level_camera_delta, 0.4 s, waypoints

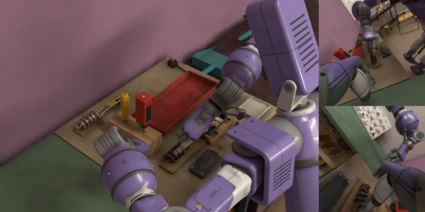R 109 973 977, -33 91 23, -62 -3 -78, 66, tips 15 -9 124, 15 102 125, 6 43 74, -10 41 66. L -38 945 829, 0 100 0, -49 0 -87, 0, tips 21 -44 80, 17 -46 124, 6 -44 75, -10 -40 66. Base. Camera 1926, 1 64 77, 100 -2 0

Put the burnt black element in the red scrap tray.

R474532519469502465499i500500500m500500500r500500500 L500500500500500500500t500500499i499499501m500500501r500500501
